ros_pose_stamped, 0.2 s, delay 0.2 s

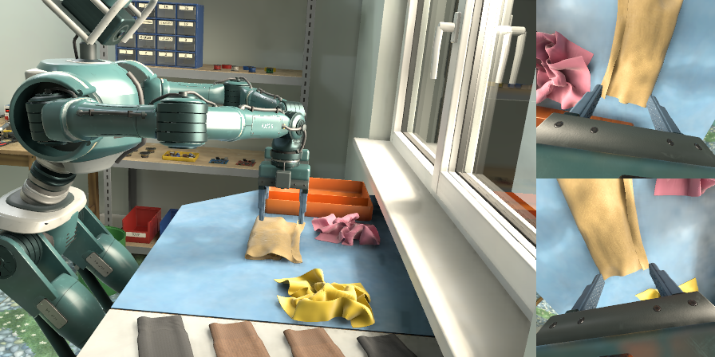R 512 -111 833, 0 -4 -100, 100 -3 0, 78. L 510 49 832, 0 -16 -99, -100 -1 0, 79. Base. Camera 541 -1229 1242, -6 96 -28, 100 7 6
right_pose: {position: {x: 0.5116, y: -0.1110, z: 0.8333}, orientation: {x: 0.718, y: 0.696, z: -0.011, w: 0.013}}
right_gripper: {position: 0.0785}
left_pose: {position: {x: 0.5097, y: 0.0493, z: 0.8324}, orientation: {x: 0.710, y: -0.700, z: 0.059, w: 0.057}}
left_gripper: {position: 0.0785}
base: {forward: 0.0000, left: 0.0000, turn_left: 0.000}

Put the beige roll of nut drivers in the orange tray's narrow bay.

right_pose: {position: {x: 0.4851, y: -0.0931, z: 0.8172}, orientation: {x: 0.709, y: 0.704, z: -0.025, w: 0.029}}
right_gripper: {position: 0.0998}
left_pose: {position: {x: 0.4859, y: 0.0410, z: 0.8167}, orientation: {x: 0.700, y: -0.697, z: 0.109, w: 0.105}}
left_gripper: {position: 0.0999}
base: {forward: -0.0002, left: 0.0001, turn_left: 0.000}
